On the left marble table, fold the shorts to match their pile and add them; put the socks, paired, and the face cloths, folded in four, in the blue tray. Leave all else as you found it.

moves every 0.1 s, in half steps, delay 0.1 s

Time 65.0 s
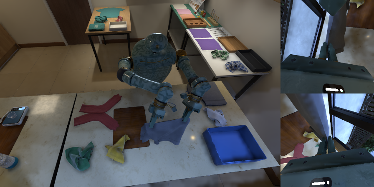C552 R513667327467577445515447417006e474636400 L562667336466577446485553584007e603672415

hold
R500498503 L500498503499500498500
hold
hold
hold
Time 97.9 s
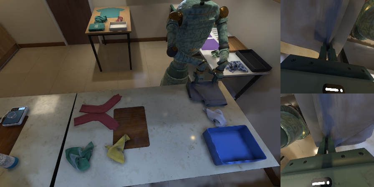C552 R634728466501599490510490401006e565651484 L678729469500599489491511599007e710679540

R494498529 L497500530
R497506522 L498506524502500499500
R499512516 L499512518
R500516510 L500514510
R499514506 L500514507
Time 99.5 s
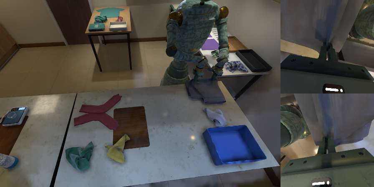C552 R633722470501599490510490401006e564648483 L678724473501599490491510599007e712680541

R499450508 L500448507e502496496
R498468514 L500468513
R496492518 L497492520
R495518524 L498518524
R496538525 L499538526
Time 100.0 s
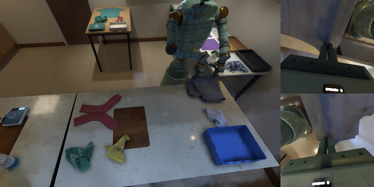C552 R633715473501599490510490401006e562645482 L678716476501599489491511599007e713680543

R498546521 L500546523
R498544517 L499542516
R500540513 L500540510
R499536508 L500536507
R499528506 L499528506
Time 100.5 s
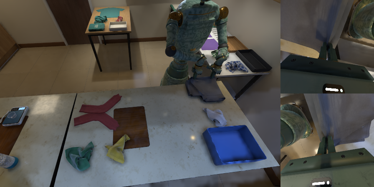C552 R632726477501599490510490401006e563652484 L677728481501599490491510599007e713684548

R500522503 L500520503
hold
hold
R498500501
hold
R498500501500500500504 L501500502500500500503
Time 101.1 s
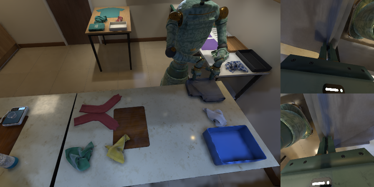C552 R632730477501599490510490401006e564653485 L677731481501599490491510599007e713684549

R500500503 L501500504
R500500507500500500513 L500502507500500500509
R500500510 L500502510
R498500511500502500510 L498500511500500500510
R497500510 L497500510
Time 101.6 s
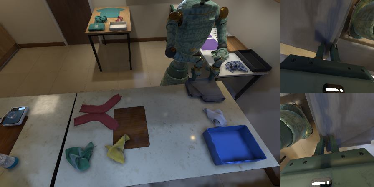C552 R632730479501599490510490401029e563654485 L677732483501599490491510599030e714685550

R497500510500500500510 L499500508500500500510
R500500510 L500500510
R500500510 L500500510
hold
hold
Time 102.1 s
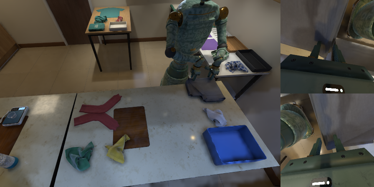C552 R632730481501599490509490401039e563654485 L677732485501599490491510599040e714685552

L498500501
R500500500
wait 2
R498484501 L498482501
R500468503 L500466503
R499462506 L499462506
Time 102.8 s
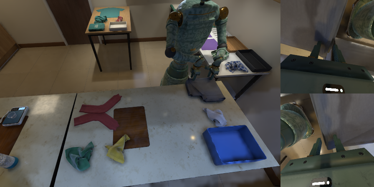C552 R632728481501599490509490401039e563652485 L677729485501599490491510599040e714685551

R500468513 L500470513
R500486533 L496484531
R498504551 L490500550e505516536
R499514558 L489510558
R501518554 L488516554
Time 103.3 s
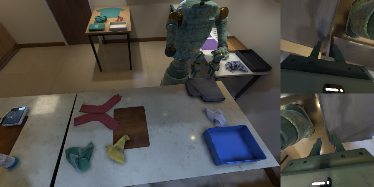C552 R632724488501599490509490401039e562651484 L676725491501599489491511599040e716686555

R502528539 L492524539
R502536523 L496534521
R502546513 L496546511
R503554510 L496556508
R502550506 L498552507
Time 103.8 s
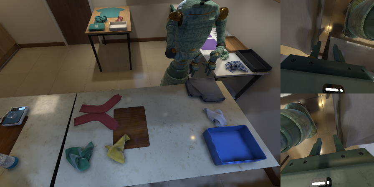C552 R632734497501599490509490401039e565660488 L674734501501599490491510599040e716689563

R501538504 L500538503
R501520502 L500520500
R500506500
L498500501
hold
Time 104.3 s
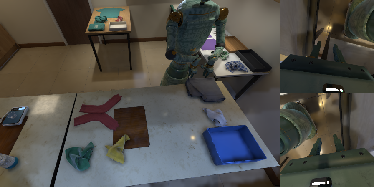C552 R632741497501599490509490401039e566662490 L674741501501599490491510599040e716690564

hold
R500498497 L500500497
R501498492 L501500492
R502500486 L500498487
R502500483 L501498484
R501498482 L503498480
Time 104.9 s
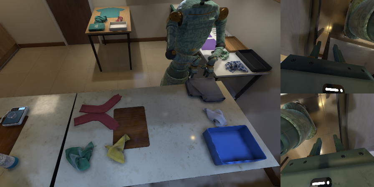C552 R633741495501599490509490401039e566662490 L674741499501599490491510599040e716689562

R502498479 L503498478
R502498476 L502498476
R502500476 L502498476
R503500478 L502498476
R503500478 L502498479
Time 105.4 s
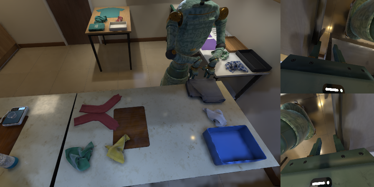C552 R633741489501600490509490401039e566661489 L674741493501599490491510599040e714688558

R503498478 L503498478
R500498477 L503498478
R502498479 L502498479
R501500482 L501498482
R502500486 L501498484
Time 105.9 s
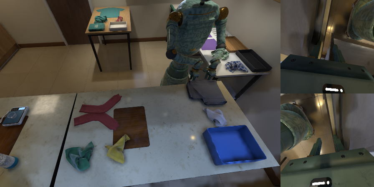C552 R634741484501600490509490401039e567660488 L675741488501599490491510599040e713687554

R500498490 L502500489
R501498494
hold
hold
R499496508 L500496510
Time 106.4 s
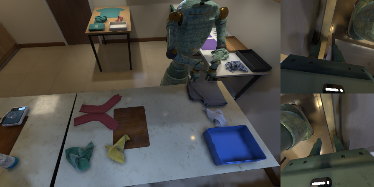C552 R634741482501600490509490401039e567660488 L675741485501599490491510599040e712686552

R498492517 L499490518
R496482525 L498482524
R496472525 L496474525
R494458515 L495458516
R491442504e487462482 L495442504
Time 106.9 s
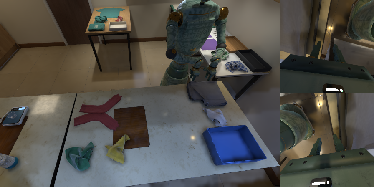C552 R633737486501599490509490401039e566658488 L675738490501599489491511599040e714687555

R482426496 L493424498
R476416491 L491414494e490490473
R470414487 L488414491
R468418484 L486418485e507470450
R467426472 L486424475e527446432
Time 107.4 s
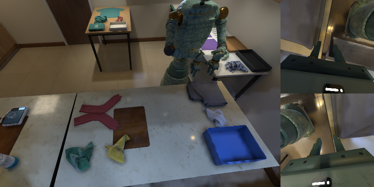C552 R628718485502599490509490401039e559646483 L673718489501599489491511599040e713685550

R466432461 L488430464e533428423
R462436446 L490436450e524420422
R459438436 L487438440e502430429
R460446430 L485444434
R463456430 L487452435
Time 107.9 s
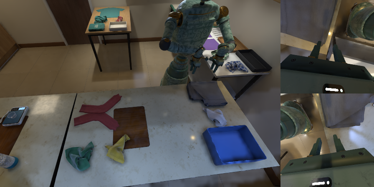C552 R618698472502599490509490401039e545632483 L669698476501599490491510599040e716665528

R470466443498500501500 L491464447
R477476460 L492476463
R489488478 L496488481
L500494493
hold
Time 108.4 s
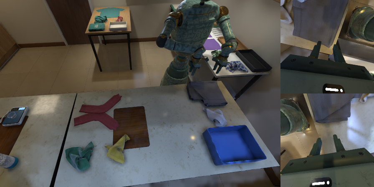C552 R612692460502599490509490401039e542629484 L667692465501600490491510599040e711660523

hold
R500498503
hold
B500499500
B501496499
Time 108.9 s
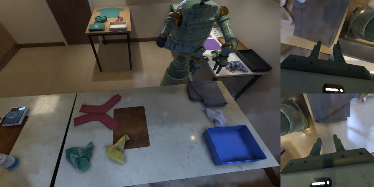C552 R612691460501599489509489401039e542629484 L667691465501599490491510599040e711660523

B501492499
B502488498
B502484498
B503480497
B503476496
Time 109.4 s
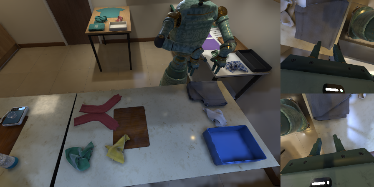C552 R607691459501599489509489401039e537629482 L662692463501599490492510599040e706660520

B504472496
B505468495
B505465495
B505461494
B506458494
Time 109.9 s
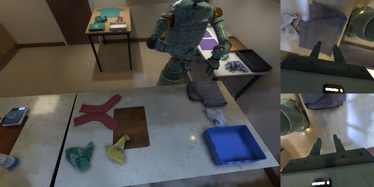C552 R590691453501599489507489401039e521629478 L645692456501599490493510599040e691660513

B506454493
B507451492
B507448492
B507447492
B508444492
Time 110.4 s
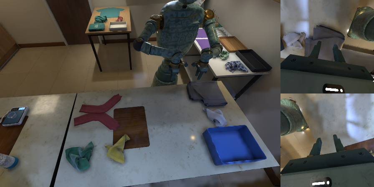C552 R560691443501599489504489401039e489629469 L615692445500599490496510599040e660660499

B508441491
B508439490
B509438490
B509436490
B509434490
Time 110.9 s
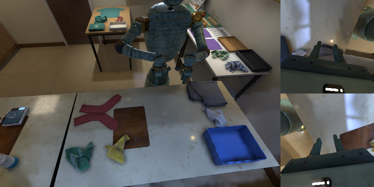C552 R525691433501599489501489401039e454629462 L580691433500599490500510599040e626660485

B509433490
B509433490
B509432490
B509432490
B509432490
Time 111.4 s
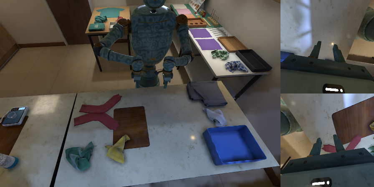C552 R486691424500599489497489401039e416629455 L541692422500599490503510599040e588660472

B509432489
B510432489
B510433490
B509435490
B508436490
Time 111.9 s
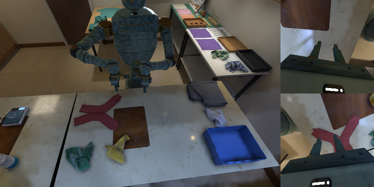C552 R445691415500599489493489401039e377629449 L501692411499599490507510599040e550660459

B508437490
B509438491
B509440491
B508443491
B507446492
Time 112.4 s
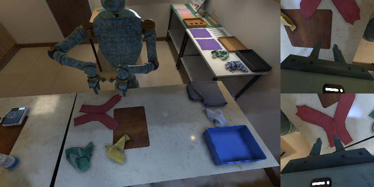C552 R409692409499599489490489401039e342629445 L464692403499599490511510599040e515660449

B507448492
B507450493
B506453493
B506457493
B506460494
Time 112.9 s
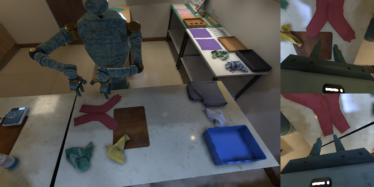C552 R379692405499599489487489401039e314629443 L433692397499599490514510599040e487660443

B505463495
B504467495
B504471495
B504475496
B503478497
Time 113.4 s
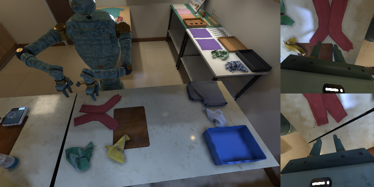C552 R358691403499599489485489402039e295629442 L413691394498599490516510598040e469660439

B503482497
B502487498
B501491499
B501495499
hold
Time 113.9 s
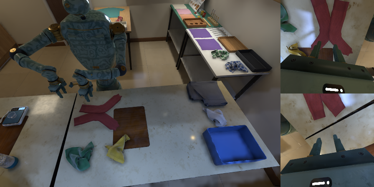C552 R350692402499599489484489402039e289629442 L405692393498599490516510598040e462660437

hold
hold
hold
hold
hold
R500502500 L500502500e505498496
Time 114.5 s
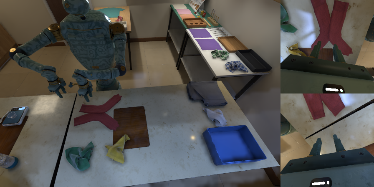C552 R350691402499599489484489402039e288629442 L404692393498599490516510598040e462660437

R501512502e499514498 L500512500e518492487
R500526500e499528496 L500526500e526494478
R500542500e497542492 L502540499e526504475
R500552500e497550492 L500552500e523516478
R500554500e497552492 L500554500e520520480
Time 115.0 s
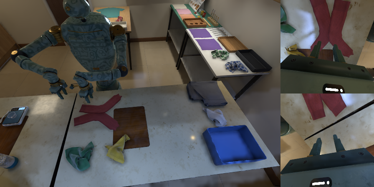C552 R350699402499599489484489402039e288637441 L405699393499599490516510598040e467661432

R500546500502500499500e497546492 L500546500e516522481
R500540503e496542491 L501540502e513524480
R500538503e496542491 L501538502e511526482
R500540500e497544490 L500538500e511526482
R500540500e497544490 L500538500e510524480
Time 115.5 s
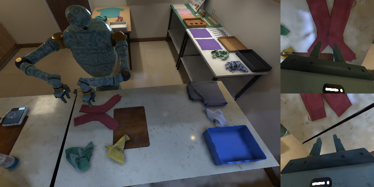C552 R350710402499600490484490402039e287647439 L405710393498599490516510598040e470666428

R501542502e496544488 L498542501e510524480
R500540500e496544488 L500540503e510524480
R498538501e494544489 L501538502e512520479
R500532503e494540489 L500532500e510514477
R501522502498500501500e494530489 L500520500e510502477
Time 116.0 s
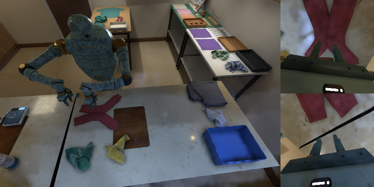C552 R350722402499600490484490402039e285661436 L405722393498599490517510598040e474673422

Le506490485
R500498503
hold
hold
hold
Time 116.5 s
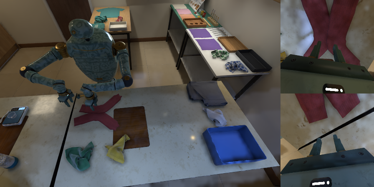C552 R350723402499599489484489402039e285662435 L405724393498599490517510598040e475671420

R507504502502498499500 L512504516500498500500
R515508506502494499500 L525506534503494500500
R524510509503492500500 L543510550503492500500
R530514510506490501500 L555514564504490499500
R533514510506490501500 L558516571504488499500
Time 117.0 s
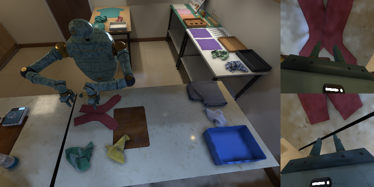C552 R353726403499600491488491401039e288664432 L411726401498600491512509599040e484672423

R534514512504488499500 L558514571506488501500
R533514510504488499500 L558514571507488500500
R531514512504490499500 L559516573506488498500
R531514512504490499500 L558516571506488498500
R533514510504488499503 L559516573506490498500
